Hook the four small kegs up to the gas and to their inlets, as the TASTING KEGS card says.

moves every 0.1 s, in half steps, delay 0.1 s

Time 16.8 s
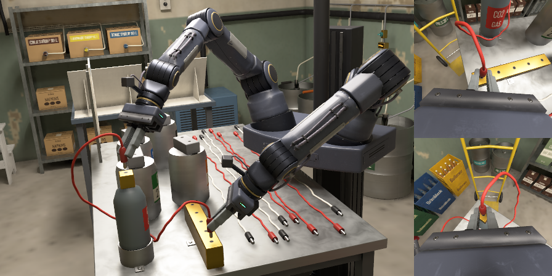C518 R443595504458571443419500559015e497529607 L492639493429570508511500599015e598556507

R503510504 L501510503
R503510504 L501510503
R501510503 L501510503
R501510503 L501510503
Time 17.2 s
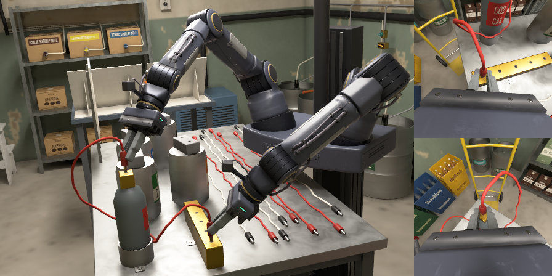C518 R443597504458571443419500559015e497530606 L492642493429570508511500599015e597558506

R501510503 L501510503
R501510503 L501510503
R501508503 L501508503
hold
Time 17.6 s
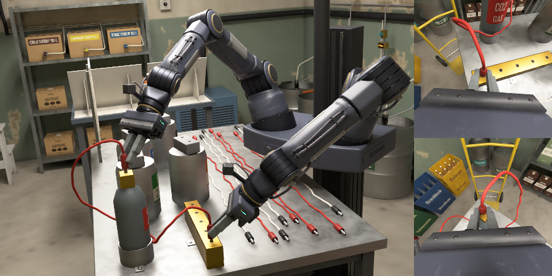C518 R443599503458570442419500559015e497530606 L492644492429570508511500599015e597559505

R500504504501500498500
R500502504
hold
R501504503 L501504503
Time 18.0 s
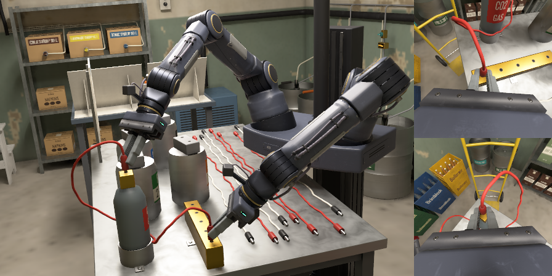C518 R443599503459570442419501559015e496531606 L492644492429570508511500599015e597560505

R501512503 L501510503
R501520503 L501516503
R501524503503500499500 L501520503501500498500
R501530503 L501526503502500497500
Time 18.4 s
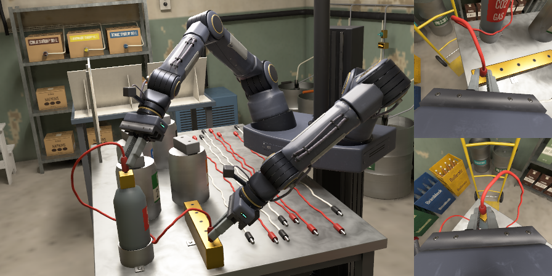C518 R443600504458570442419500559015e497531605 L492645492429570508511500599015e597561505

R501536503505500496500 L501528503
R501524503 L501518503
R501512503504500497500 L501508503
R501502503 L501502503499500497500
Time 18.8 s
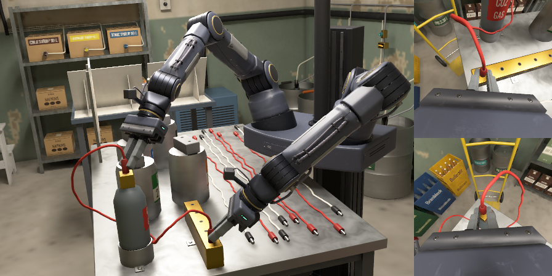C518 R443602503458570442419501559015e496532604 L492646492428569508511500599015e597563505

R500496504503500499500 L501498503
R500494504 L501496503
L501494503
hold
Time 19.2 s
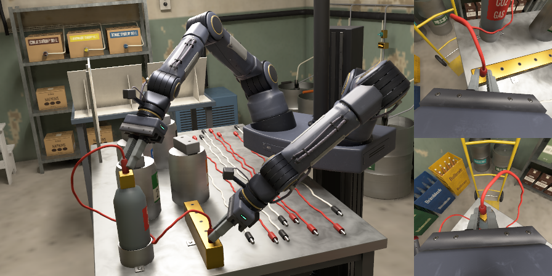C518 R443602503459571443419500559015e496531605 L492646492429570508511500599015e597562505

hold
R500494504500500500514 L501494503500500500514
R500494504500500500510 L501494503500500500510
hold
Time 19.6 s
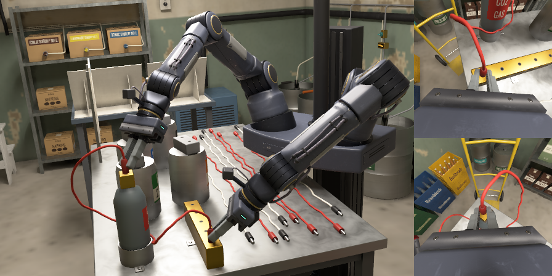C518 R443602503459571443419501558015e496531605 L492646492429570508511500599015e597561505

hold
hold
R503500502
R504498505 L506500501
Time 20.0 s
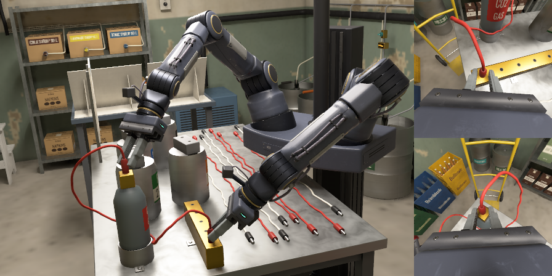C518 R443601504459571443419500559025e496531605 L492646493429570508511500599025e597560505

R509496512 L513496501
R520488522502500501500 L525490500498502499500
R537480532506498501500 L538484498496502495500
R555470538513492501500 L546478496494504490500
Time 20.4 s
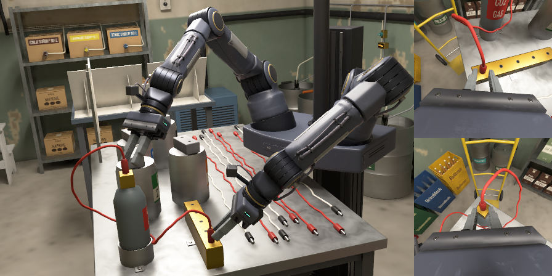C518 R446599507459571443419499558025e498528607 L496645492430571508511501599025e599560505

R568464538521488500500 L547472499493506484500
R575462538528484500500 L542470498489510478500
R578460537532480500500 L538470498486512476500
R568466547534478501500 L536470497487512474500
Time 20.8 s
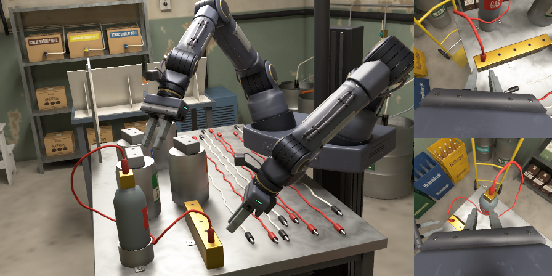C518 R460592514464580452414491550025e503520613 L505639491439579506517505598025e601549508

R545478562534480501500 L538470498487510474500
R522490579534480501500 L538470498487510474500
R503500596535480499500 L537470500485512473500
R491506605535480499500 L538474501485512473500
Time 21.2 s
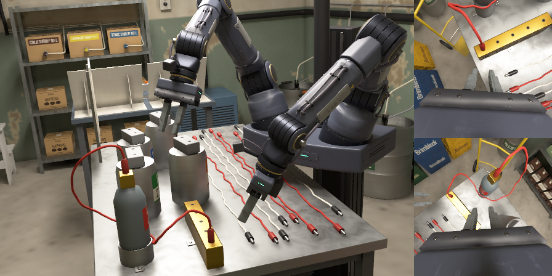C518 R468588527469589467408480533025e505515619 L513633490455589502526511596025e598537515

R485508613537480500500e481490547 L545476502485512473500
R484508610534478501500 L548480504487510474500
R484510610534478501500 L549484507487510474500
R484510610536480502500 L551486508485512473500
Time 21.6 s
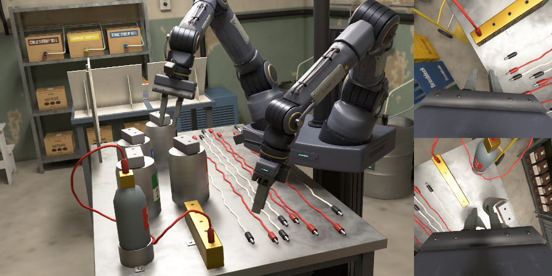C518 R466590550472595485404474512025e502512630 L522629490473596495536515592025e596529522

R483508608534482501500 L551486508485512473500
R484508606534482501500 L551486508487512474500
R484508601532482500500 L552484509487510474500
R486508595530482501500 L552484506487510474500
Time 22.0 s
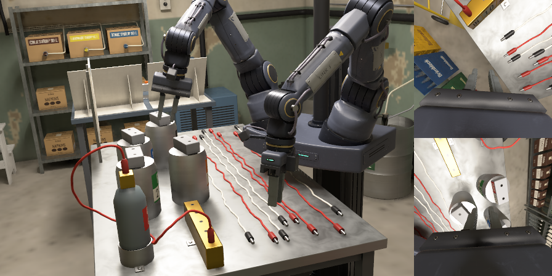C518 R462592572472596505404473492025e502509638 L533626492490599487547516587025e595523528

R487510589530484501500 L551484508485512473500
R486510586529484502500 L551484508485512473500
R487510584527484501500 L551484508487510474500
R488508587527484501500 L552484506487510474500
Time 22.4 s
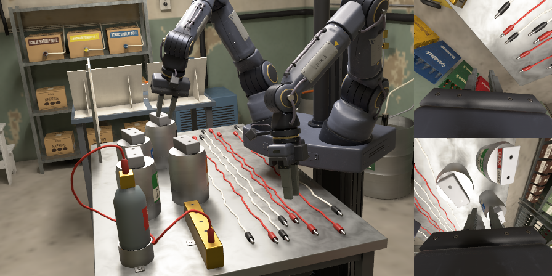C518 R459594590470593521406476475025e503508644 L543623493507597477557516581025e595518534

R488508583527486501500 L550482505486512476500
R485508583527486501500 L552482506485512473500
R486508586528484500500 L552482506485512473500
R487508584527484501500 L549482507485510473500
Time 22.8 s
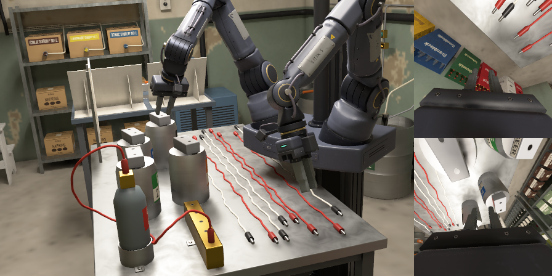C518 R457596608467588535410482461025e504507649 L554619494522591466566512574025e595514539

R488508583527484501500 L551482508487510474500
R486508582525484500500 L551482508487510474500
R485508583527484501500 L552482506487512474500
R487506580525486500500 L547482506486512476500
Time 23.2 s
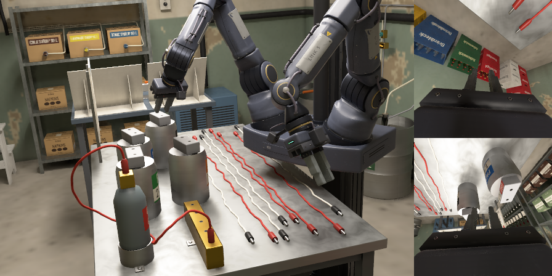C518 R454598625462580547415491448025e506506654 L564616495535582455573507568025e594512543

R489506572522486501500 L543482506488510477500
R491504557518490501500 L534486505490506481500
R494502540513492501500 L523490504493504487500
R498500520 L515494502497502494500
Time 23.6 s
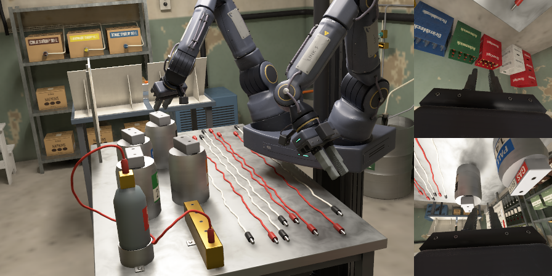C518 R451600639458572554420499440025e507505657 L572613496543572446578501563025e594510545

R501500510503498502500
R503500504502500501500 L503500502
R502500501
hold
